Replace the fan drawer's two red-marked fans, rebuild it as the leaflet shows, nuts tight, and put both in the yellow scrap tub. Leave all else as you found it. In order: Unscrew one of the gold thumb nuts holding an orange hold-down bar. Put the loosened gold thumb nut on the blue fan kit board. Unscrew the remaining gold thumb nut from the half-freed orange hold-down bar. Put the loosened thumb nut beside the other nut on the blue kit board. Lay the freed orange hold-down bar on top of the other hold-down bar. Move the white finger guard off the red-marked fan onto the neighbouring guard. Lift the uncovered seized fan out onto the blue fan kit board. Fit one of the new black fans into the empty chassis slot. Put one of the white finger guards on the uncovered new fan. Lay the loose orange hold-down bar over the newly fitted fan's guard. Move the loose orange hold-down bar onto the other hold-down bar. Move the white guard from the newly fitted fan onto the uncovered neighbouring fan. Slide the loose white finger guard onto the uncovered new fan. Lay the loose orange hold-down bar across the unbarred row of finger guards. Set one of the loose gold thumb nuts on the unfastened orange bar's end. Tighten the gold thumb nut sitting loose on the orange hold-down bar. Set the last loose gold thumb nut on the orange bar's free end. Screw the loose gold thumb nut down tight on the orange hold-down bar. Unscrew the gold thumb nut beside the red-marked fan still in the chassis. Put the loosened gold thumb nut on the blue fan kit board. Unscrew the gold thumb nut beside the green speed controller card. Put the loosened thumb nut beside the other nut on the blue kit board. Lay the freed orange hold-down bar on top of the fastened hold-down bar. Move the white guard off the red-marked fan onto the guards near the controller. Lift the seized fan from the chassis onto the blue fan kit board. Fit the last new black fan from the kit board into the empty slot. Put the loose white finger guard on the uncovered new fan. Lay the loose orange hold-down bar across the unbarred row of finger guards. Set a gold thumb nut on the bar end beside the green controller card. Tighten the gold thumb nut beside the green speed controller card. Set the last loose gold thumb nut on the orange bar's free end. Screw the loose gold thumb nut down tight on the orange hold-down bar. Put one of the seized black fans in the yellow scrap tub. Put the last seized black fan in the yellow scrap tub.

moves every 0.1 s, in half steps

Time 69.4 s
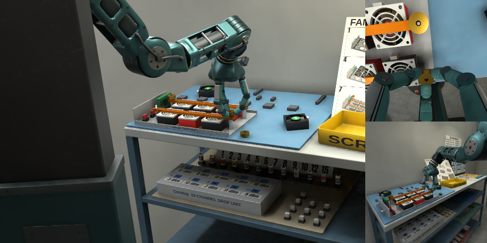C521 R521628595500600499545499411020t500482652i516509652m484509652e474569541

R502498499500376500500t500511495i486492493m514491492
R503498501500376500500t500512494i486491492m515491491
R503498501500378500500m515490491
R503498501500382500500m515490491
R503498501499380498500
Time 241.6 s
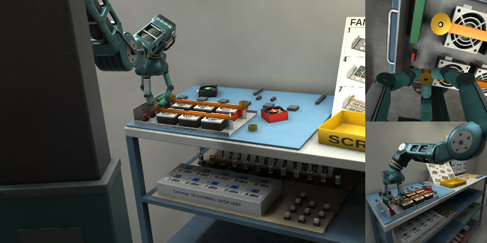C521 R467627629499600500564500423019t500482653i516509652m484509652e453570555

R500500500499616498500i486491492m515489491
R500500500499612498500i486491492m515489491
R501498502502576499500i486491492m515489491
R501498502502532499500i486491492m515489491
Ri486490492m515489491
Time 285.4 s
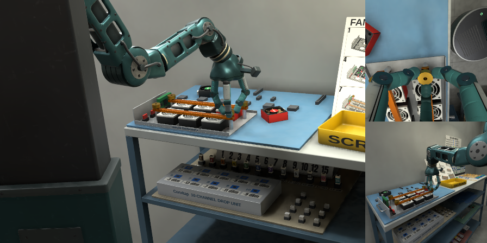C521 R520627595498600500404499472022t500479652i516509652m484509653e461575539

R501500502497614499500t500511495i487493493m513493492
R501500502497622499500t500512495i488493494m514492492
R503500501499624498500t500513494i487493493m515491491
R503500501499624498500i486492492
R502500499497624499500t500513494m515491491
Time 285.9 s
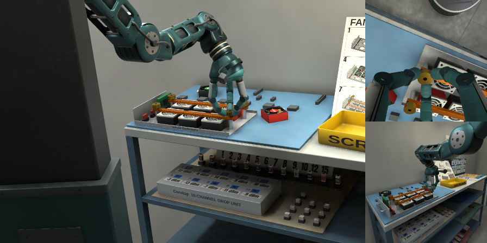C521 R520627595500600500431499573019t500481652i515508651m485508652e467565554

R502498499498622501500
R501498497498606501500
R501498497500584500500
R501498497502572499500
R499498498506580498500
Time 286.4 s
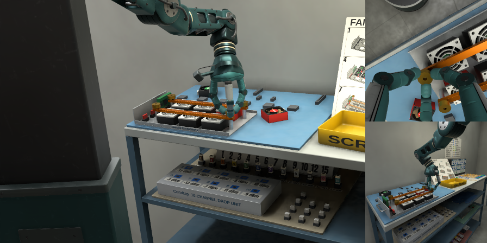C521 R521627595501600501509499600019t500481652i515508651m485508652e481546565

R498498496507600497500e547442505
R498498496508616499500
R498498496507624501500
R499498498504622505500
R497498499500614506500
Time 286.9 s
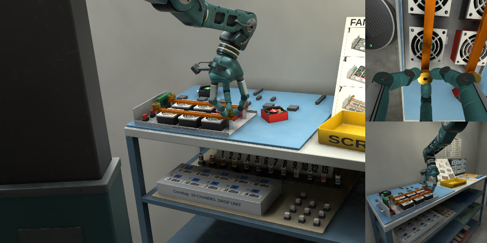C521 R521627595503600502590496543019t500481652i515509652m485508652e490539562

R498500501497604510500
R498500501499584507500
R498498501502564504500
R496498500503556501500
R496500500502554499500
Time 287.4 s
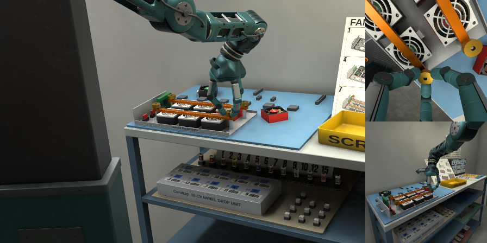C521 R521627595499600499598500478019t500481652i515509651m485508652e489550553

R496500502502564499500
R498500501502588499500t500513494i486493493
R498500501502612499500
R496498502501624497500
R496498502501626497500
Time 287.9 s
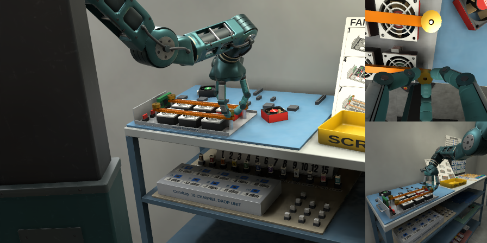C521 R521628594499600498544499410019t500481652i515509651m486508652e477566542

R497500503501626497500t500514494i486493493m514491492
R499500503501624497500
R499498503501618497500i487493493m514490492
R499498503503604497500i487493493m514490492
R500498504502564495500i487493493m514490491
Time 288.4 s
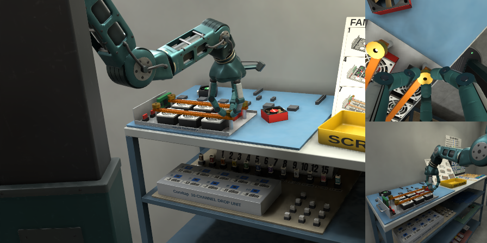C521 R520628594498600499447498415019t500481652i515509651m485508652e464575536

Ri487493493m514490491
R502498504i486493493m514490491
Ri486493493m514490492
Rt500510496i490495496m510493495
R502498504502498499500t500503499i497499499m503498499
R501498502502496499500t500499500i501500500m499500500
R501500502500492500500t500499500
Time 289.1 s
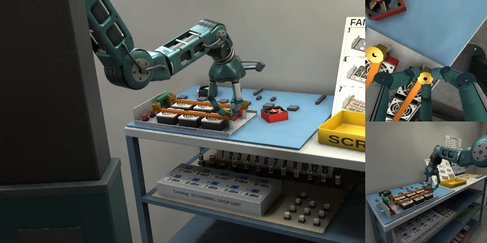C521 R520627594499600500445499417021t500480653i516509652m484509653e462575536

R501500502500480500500t500498499i501501499m499501499
R501500502500444500500t500498499i502501499m498501499
R503500501502408499500t500496500i503502500m497502500
R503498501503388501500
R503498501503384501500t500499500i502501500m497502500
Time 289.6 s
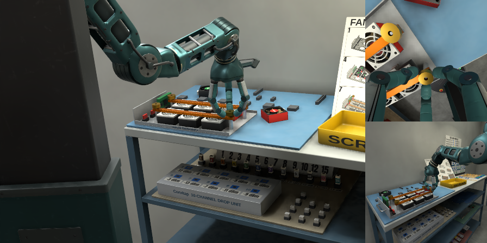C521 R520628595499600499500499400029t500476652i519511652m482511652e469572537

R503500501503386501500i502501500
R501500502502386499500m498501500
R501498502502386499500
R500498500501388502500t500500501i501500501
R500498500501400502500
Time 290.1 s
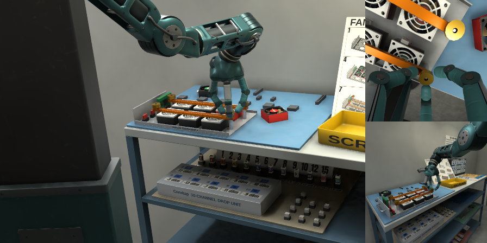C521 R521627595500600500581500441032t500476652i521512652m479512652e484559547

R501500502501414502500
R500502500499416498500
R497498499502404495500
R495500498505392491500
R496500500503386492500
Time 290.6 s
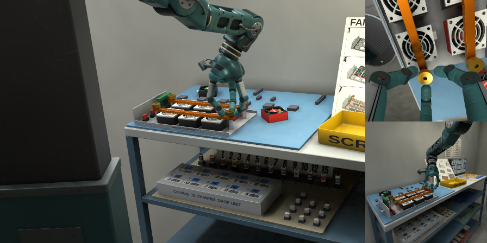C521 R521627595503600503595497532032t500476653i521512653m479512652e491542559

R496500500500384494500
R498498501497384497500
R500502500494386500500
R501500502491386504500
R500500500491388504500
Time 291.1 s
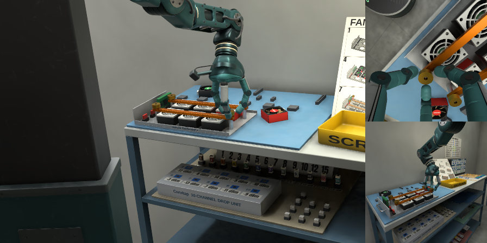C521 R521627595501600502520498598032t500476653i521512653m479512652e484542566

R497500499494394502500
R497500497498400501500
R497500499502398499500
R497500499502392499500
R499502498500386500500
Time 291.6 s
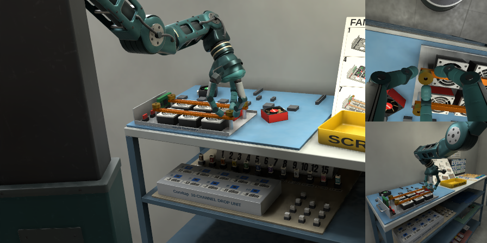C521 R521627595499600500439499579032t500476653i521512653m479512652e469563556

R501500497500386500500
R499500498502386499500
R499500498502386499500
R499500498502386499500
R502500499502388499500
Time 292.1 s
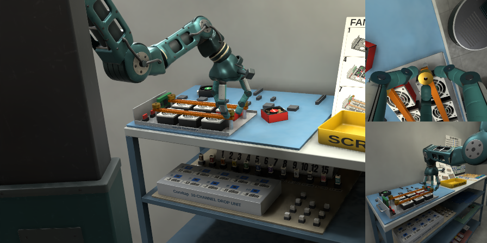C521 R520627595499600499401499488032t500476653i521512653m479512652e461574541

R503500501502422499500
R503498501502466499500
hold
hold
R497502499500504500500t500503500i498499500m501500501
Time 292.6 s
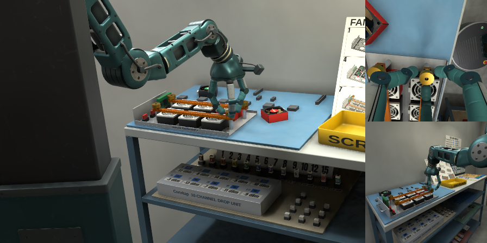C521 R521627595500600500416500445032t500476653i521512653m479512652e460575538

Rt500506500i495497500m504498501
R500502500497504499500t500506500m504498500
R500500500497506499500t500506500i495497500m505497500
R500500500500508500500t500500499i495497499m505497499
R499500498500516500500i499499499m505497499
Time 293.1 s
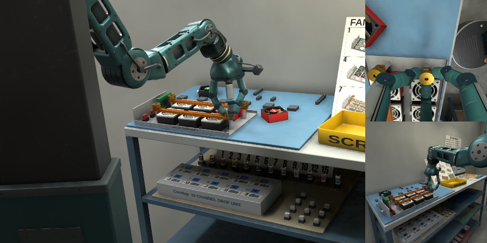C521 R521627595500600499414500449023t500481654i517510653m483510653e460575538

R497502499500552500500t500506498i495497498m504498498
R498502501500590500500t500511496i490494495m509495495
R500500500500610500500t500514495i487492493m512493493
R500500500498614501500t500515494i486491492m514492492
R499500503497616499500t500515493i485491491m516491491
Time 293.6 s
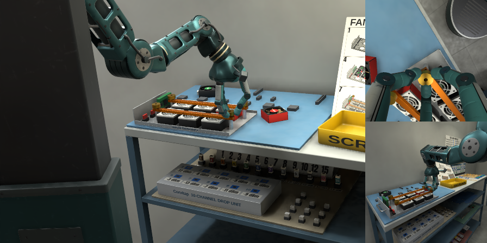C521 R521628595499600500402499522019t500482653i515509652m484509652e463571547

R499500503499616498500t500515493i484490491m517490490
R499500503499614498500
R501498502500612500500
R501498502500604500500
R501500502500592500500
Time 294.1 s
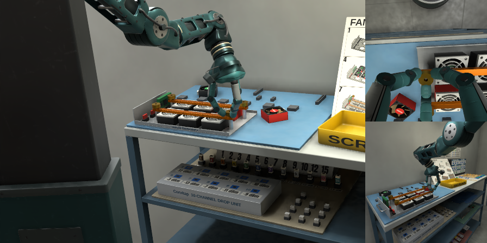C521 R521628595500600500467500594019t500482653i515509652m484509652e474556561

R501498502502590499500
R500498500507600497500
R500498500509610496500
R500498500508614499500t500511495i489493494m512492493e544460491
R500498500506616500500t500512495i488492494m513491493
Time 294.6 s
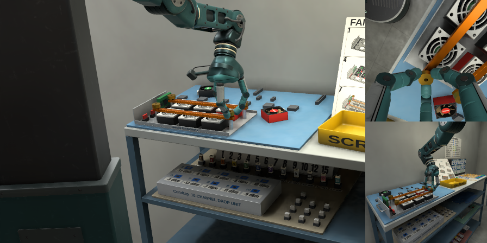C521 R520628595504600503555495583019t500482653i515509652m484509652e487540565

R502498499503616503500t500513494i486491493m515490492
R503498501500614506500t500515493i484490491m517489490
R503500501499614507500i484490491m517489490
R503500501497614508500m517489490
R502498499500606504500m517489490
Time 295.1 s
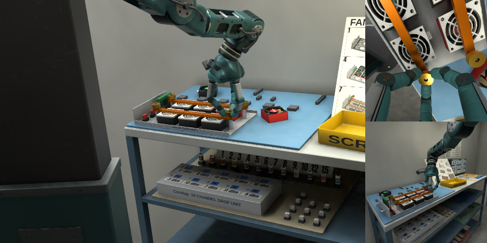C521 R521628595501600500600499505019t500483653i515509652m484509652e489548555

R499500498501604502500
R499500498500606500500i485491491m517489490
R499500498499612498500t500513494i486492492m515490491
R499500498499614498500t500514493i485491491m517489490
R497498499499616498500m517489490
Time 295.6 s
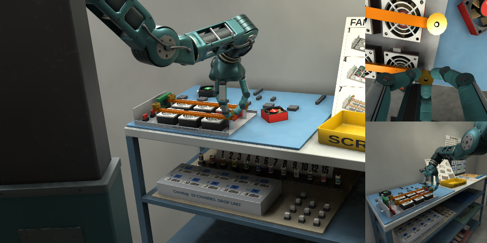C521 R521628595500600499551499414019t500482653i515509652m484509652e476567541

R497500499500614500500m517489490
R497500499499614498500m517489490
R497498499499614498500m517489490
R497498499499608498500m517488490
R498498501501570497500m516489490
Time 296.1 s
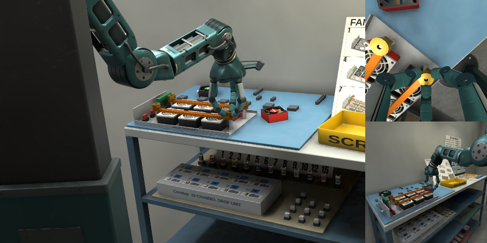C521 R521628595499600500462499408019t500482653i515509652m484509652e463575536

Rm516489490
Rm516488490
Rm516488490
Rt500511495i488493494m513491493
R498498501497498499500t500504499i496498498m504497498
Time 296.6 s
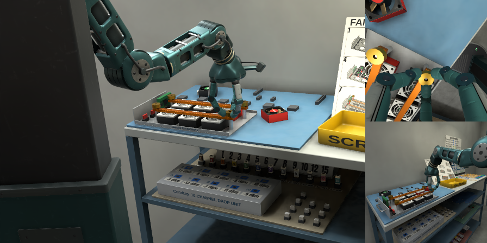C521 R521628595500600500443500418019t500482653i515509652m484509652e462576536

R498498501498496501500t500499500i501500500m499500500
R498498501500494500500t500499500m499501500
R497500499500484500500t500498500i501501500m498501500
R497500499498446501500t500498499i501501499
R499500498498408501500t500495499i504502499m496502500
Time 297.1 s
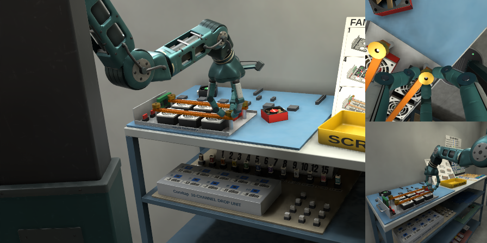C521 R520628595500600499460499409025t500479653i518510653m482510653e463575536

R502500499501386502500t500495499i504502499
R503500501503378501500t500497500i503502500
R503500501503376501500
R503500501500376500500
R503498501500376500500
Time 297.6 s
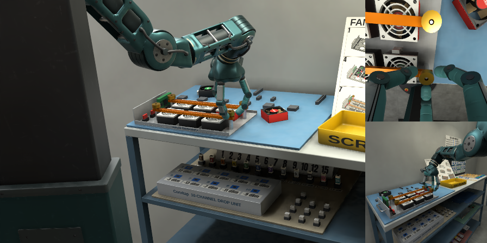C521 R521628595500600499561499421033t500475652i521512652m479512653e478566542

R501498502501380502500
R498498501501396502500
R498498501500414500500
R498500501500426500500
R499500498501418497500e529414551
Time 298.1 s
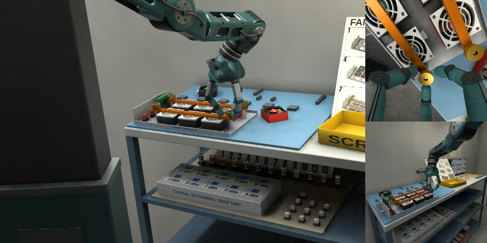C521 R521628595501600500600499498033t500475652i522512652m479512653e490547556

R497500499503396492500
R496500500503382492500e484480535
R496500500500378494500
R497498499495382498500e473496530
R497500499493390503500
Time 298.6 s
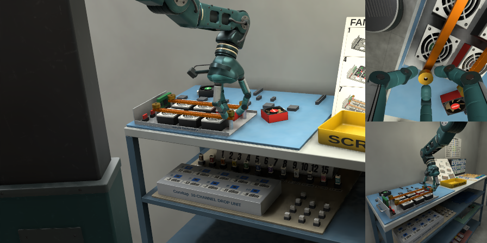C521 R521628595503600504555495584033t500475652i522512652m479512653e487540565

R501500502491398504500e469516515
R500502500493414503500
R497502499496430502500
R497500499500440500500
R498500501500434500500
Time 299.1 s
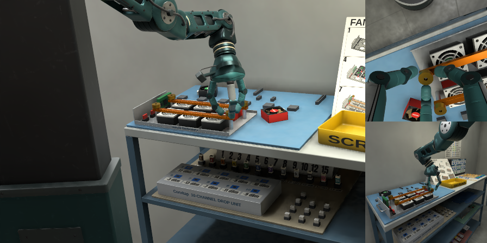C521 R521628595500600500484500599033t500475652i522512652m479512653e478552563

R500502500500412500500
R500502500500390500500
R497502499500380500500
R499500498500378500500
R499498498500378500500
